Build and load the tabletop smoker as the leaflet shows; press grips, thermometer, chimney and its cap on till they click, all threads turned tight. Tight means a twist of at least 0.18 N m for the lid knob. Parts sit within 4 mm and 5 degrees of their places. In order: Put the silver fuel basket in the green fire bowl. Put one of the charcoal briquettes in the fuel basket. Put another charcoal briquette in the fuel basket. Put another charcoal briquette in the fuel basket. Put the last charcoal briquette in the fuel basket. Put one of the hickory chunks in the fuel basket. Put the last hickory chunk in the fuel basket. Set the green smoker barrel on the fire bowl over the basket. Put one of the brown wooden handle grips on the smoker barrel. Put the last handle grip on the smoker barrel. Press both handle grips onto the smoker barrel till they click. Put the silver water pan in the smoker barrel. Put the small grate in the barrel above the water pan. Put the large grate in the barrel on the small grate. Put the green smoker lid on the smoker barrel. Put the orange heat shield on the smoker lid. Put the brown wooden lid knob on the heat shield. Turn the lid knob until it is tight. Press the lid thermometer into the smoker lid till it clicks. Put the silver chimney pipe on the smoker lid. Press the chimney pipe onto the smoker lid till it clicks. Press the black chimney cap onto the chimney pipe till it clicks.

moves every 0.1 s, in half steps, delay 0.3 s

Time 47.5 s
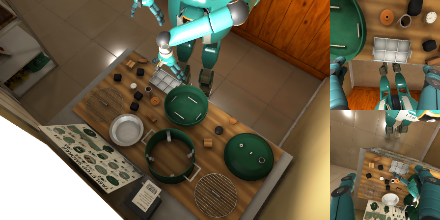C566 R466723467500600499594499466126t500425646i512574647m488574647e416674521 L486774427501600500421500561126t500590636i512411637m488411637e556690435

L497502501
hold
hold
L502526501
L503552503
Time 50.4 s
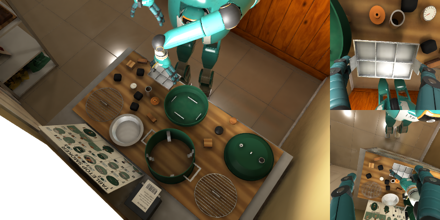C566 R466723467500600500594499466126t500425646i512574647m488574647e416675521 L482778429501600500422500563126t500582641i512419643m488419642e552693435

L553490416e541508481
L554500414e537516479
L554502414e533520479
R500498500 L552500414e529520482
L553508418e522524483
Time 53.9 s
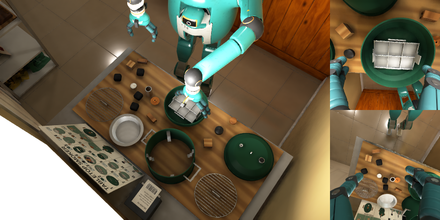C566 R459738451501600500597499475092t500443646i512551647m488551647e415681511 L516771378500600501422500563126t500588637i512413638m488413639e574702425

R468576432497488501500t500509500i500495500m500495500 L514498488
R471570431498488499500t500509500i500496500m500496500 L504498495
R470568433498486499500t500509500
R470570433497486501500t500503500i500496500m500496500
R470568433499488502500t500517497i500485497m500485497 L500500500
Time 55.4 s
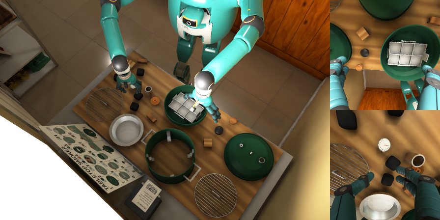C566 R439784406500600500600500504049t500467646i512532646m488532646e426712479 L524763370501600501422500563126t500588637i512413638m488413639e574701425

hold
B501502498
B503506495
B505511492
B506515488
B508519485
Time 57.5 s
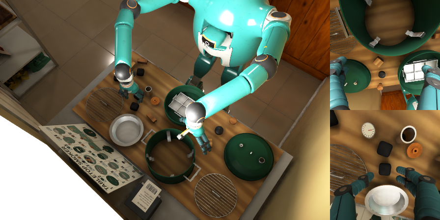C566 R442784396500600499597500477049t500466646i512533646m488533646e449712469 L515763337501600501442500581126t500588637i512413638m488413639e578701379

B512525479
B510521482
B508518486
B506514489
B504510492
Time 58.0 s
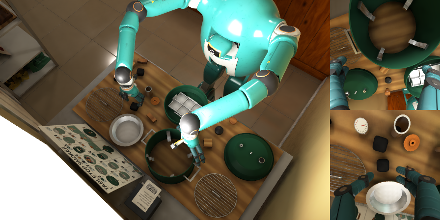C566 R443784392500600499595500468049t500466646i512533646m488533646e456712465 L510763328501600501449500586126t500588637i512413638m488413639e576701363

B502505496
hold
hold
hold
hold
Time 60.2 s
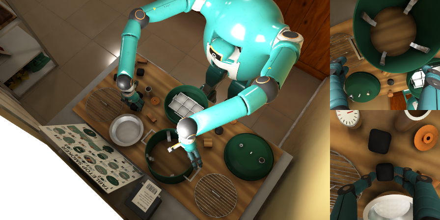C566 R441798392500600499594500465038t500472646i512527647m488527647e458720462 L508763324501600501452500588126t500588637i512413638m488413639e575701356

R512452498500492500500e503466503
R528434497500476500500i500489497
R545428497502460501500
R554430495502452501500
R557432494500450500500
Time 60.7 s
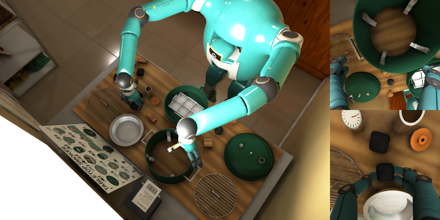C566 R442793392500600499595500468036t500474645i512527647m488527647e458716463 L508763324501600501452500588126t500588637i512413638m488413639e575701356

R563442495500450500500e508464501
R571456496500450500500e510468498
R581474494501450498500e510480491
R586486491501450498500e513488486
R590498493501450498500e513494480
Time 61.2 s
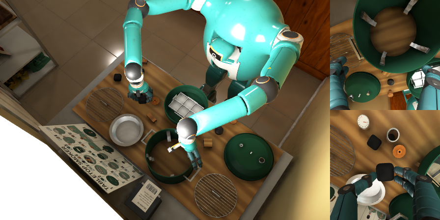C566 R457775391499600500599501510036t500474645i512527646m488527647e459706464 L508763324501600501452500588126t500588637i512413638m488413639e575701356

R590504493500452500500e514496478
R590514493500452500500e516502472
R584514493501454498500e518502473
R568512494501462498500e517502477
R551512498501472498500e511508481
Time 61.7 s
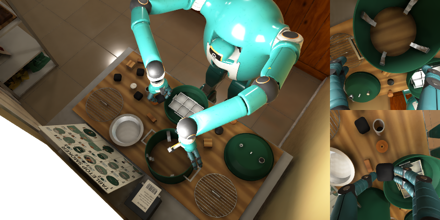C566 R480772389500600500584500554036t500474645i512527646m488527647e463702460 L508763324501600501452500588126t500588637i512413638m488413639e575701356

R527506498499486497500
hold
R498500499500500500500
hold
R500504500
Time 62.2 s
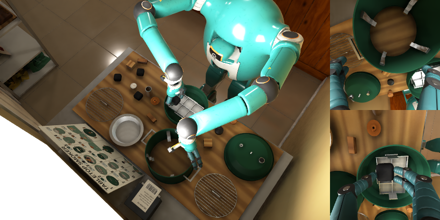C566 R496775388500600500564500577036t500474645i512527646m488527647e466703454 L508763324501600501452500588126t500588637i512413638m488413639e575701356

R497516501
R495530502
R497536501499500502500
R500534500
R500534500
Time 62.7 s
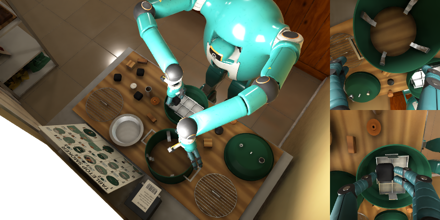C566 R496776388500600500564499577036t500474645i512527646m488527647e466704454 L508763324501600501452500588126t500588637i512413638m488413639e575701356

R500532500t500510498i500492498m500492498
R500520500t500503499i500497499m500497499
R500508500t500499500i500501500m500501500
R500502500t500498500i500502500m500502500
Rt500497500i500503500m500504500
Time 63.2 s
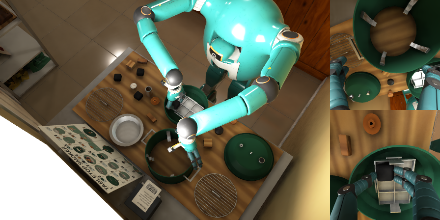C566 R496785388500600500564500577036t500474645i512527646m488527647e465709453 L508763324501600501452500588126t500588637i512413638m488413639e575701356

Rt500497500i500504500m500504500
hold
R500494500t500497500i500501500m500501500
R500474500e504480502
R498452499500504500500t500497500i500502500m500501500e506468507
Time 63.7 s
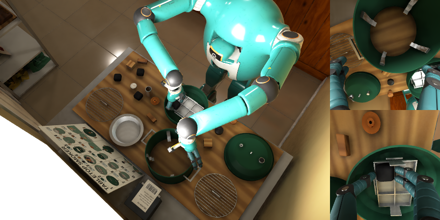C566 R496787388499600500564500577043t500470646i512530646m488530647e465710453 L508763324501600501452500588126t500588637i512413638m488413639e575701356

R490444502502518501500
R479446508502536501500
R454470521500554500500m500501500
R428488530500564500500
R417500536500568500500e472490549
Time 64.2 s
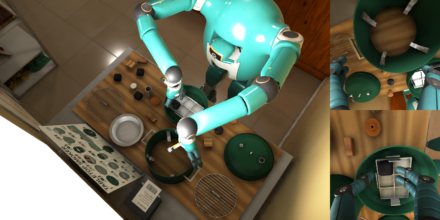C566 R495778388499600500568500573048t500467646i512532646m488532647e466705454 L508762324501600501452500588126t500588637i512413638m488413639e575701356

R415502535500570500500e477490549
R418500534500570500500e480494546
R418498534502570501500e483496545
R418504534502568501500e483500540
R420506533502568501500e484502537
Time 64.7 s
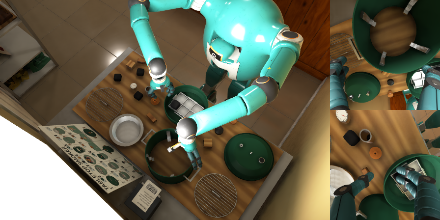C566 R477774396500600500597500524050t500466646i512533646m488533647e460701466 L508763324501600501452500588126t500588637i512413638m488413639e575701356

R426510529500570500500e488502532
R436520527499566502500
R449544522499546502500
R462564518502524501500
R476566509
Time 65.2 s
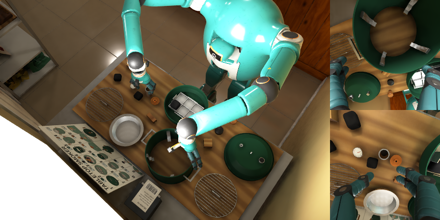C566 R455775405500600501591500460050t500466646i512533646m488533647e455701477 L508763324501600501452500588126t500588637i512413638m488413639e575701356

R491556505500502500500
R499532502
hold
R501500498
hold
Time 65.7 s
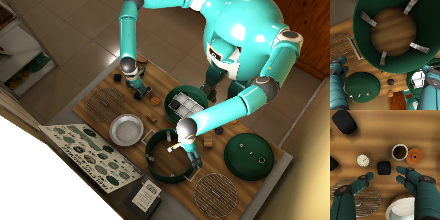C566 R446790409500600501580501439050t500466646i512533646m488533647e453709478 L508763324501600501452500588126t500588637i512413638m488413639e575701356

R500504500
R500514500497498501500
R502526501e499506497
R502530501e500506496
R502528501t500504500i500496500m500496500
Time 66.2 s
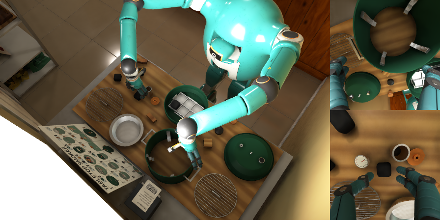C566 R447791409500600501580501439050t500466646i512533646m488533647e453709478 L508763324501600501452500588126t500588637i512413638m488413639e575701356

R500518500t500505500i500495500m500495500
R500508500t500505500m500495500
Rt500505500i500495500m500495500
Rt500505500i500495500m500495500
Rt500502500i500495500m500495500
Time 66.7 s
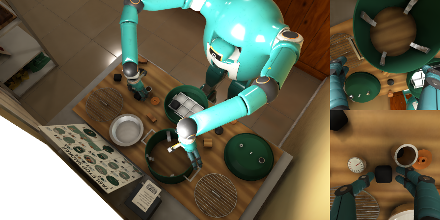C566 R447798409500600500580500440045t500469646i512531646m488530647e452712477 L508763324501600501452500588126t500588637i512413638m488413639e575701356

Rt500503499i500498499m500498499
Rt500509497i500495498m500495498
Rt500514496i500492498m500491498
R500496500t500514496i500491498m500490498
R500474500i500490498
R500446500m500489497
R500420500
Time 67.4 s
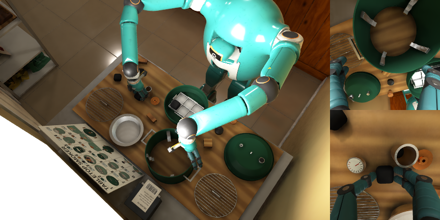C566 R447798409500600500580500440037t500473645i512527646m488526646e452712477 L508763324501600501452500588126t500588637i512413638m488413639e575701356

R503408499500502500500t500513496e509454515
R523408497e512452507
R548420490500502500500e514456502
R576452485500502500500e516466489
R597480483
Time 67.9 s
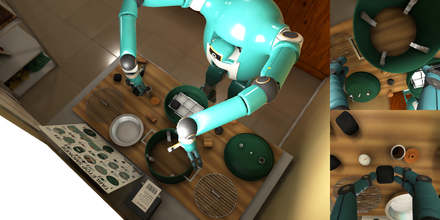C566 R447782409500600500580500440036t500473645i512527646m488526647e453705480 L508763324501600501452500588126t500588637i512413638m488413639e575701356

R604496482501502498500
R604500482
R604502482500502500500e523482457
R606506482500502500500e528482451
R603510483e528490449
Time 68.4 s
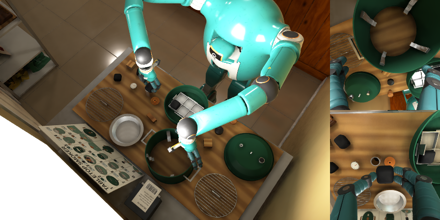C566 R468771405500600499579500438036t500473645i512527646m488526647e457696477 L508763324501600501452500588126t500588637i512413638m488413639e575701356

R597512483501502498500e528496449
R580514486e528494455
R561514489e522498464
R531506494
R510500498
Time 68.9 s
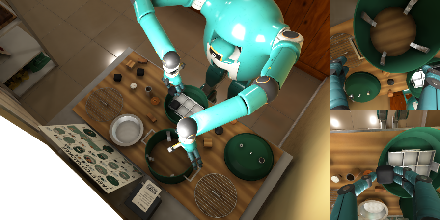C566 R495773400499600500578500437036t500473645i512527646m488526647e465693464 L508762324501600501452500588126t500588637i512413638m488413639e575701356

hold
hold
hold
hold
R498518499498502499500
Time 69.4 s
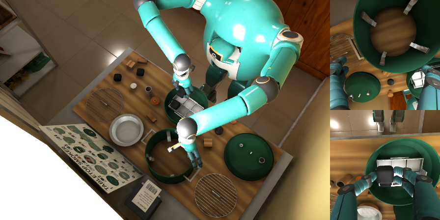C566 R504775399500600500577500437036t500473645i512527646m488526647e468693459 L508763324501600501452500588126t500588637i512413638m488413639e575701356

R497534497
R499538497
R500536500
R500534500
R500532500t500510497i500492498m500492498
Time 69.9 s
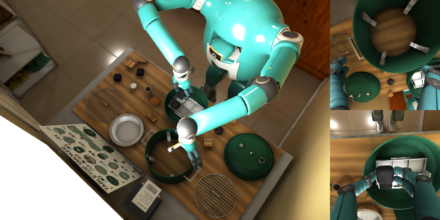C566 R503779398500600499577500436036t500473645i512527646m488526647e467695458 L508763324501600501452500588126t500588637i512413638m488413639e575701356

R500520500t500503499i500497499m500497499
R500510500t500499500i500501500m500501500
Rt500498500i500502500m500502500
Rt500497500i500504500m500504500
Rt500497500i500504500m500504500
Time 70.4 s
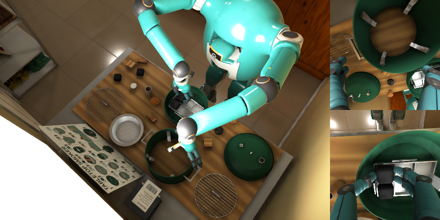C566 R503787398500600499577499436037t500472645i512527646m488527647e467699456 L508763324501600501452500588126t500588637i512413638m488413639e575701356

Ri500503500
R500494500t500498500i500501500
R500474500
R497452501t500497500i500502500m500502500e504470515
R487442510500510500500
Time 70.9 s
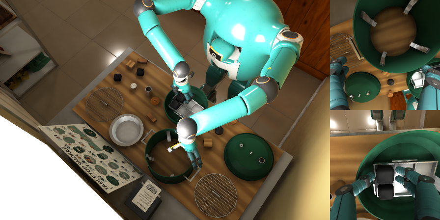C566 R503787398500600499577500436045t500469645i512531646m488531647e466700456 L508763324501600501452500588126t500588637i512413638m488413639e575701356

R473446521500520500500
R450470541500528500500
R427490558502534501500
R419500567502538501500e466492583
R419500567500538500500e472494586
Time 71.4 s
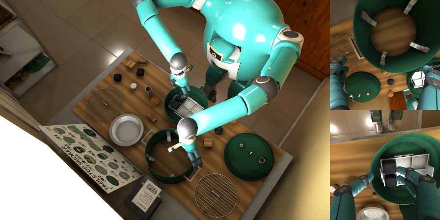C566 R499775401500600499570499429050t500466645i512533646m488533647e466693462 L508763324501600501452500588126t500588637i512413638m488413639e575701356

R419502567500536500500e476500586
R419506567502536501500e481502585
R420514566502538501500
R420522566502538501500
R422528564502538501500
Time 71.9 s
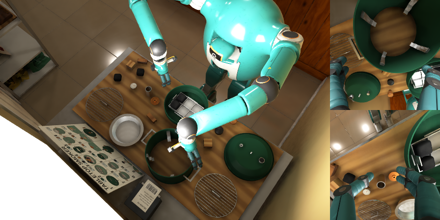C566 R477775419500600499542499409050t500466645i512533646m488533647e457692485 L508762324501600500452500588126t500588637i512413638m488413639e575701356

R426536562502538501500
R429544559501536503500e495520552
R433548554499534502500e498516545
R446542544500530500500
R460534533500522500500
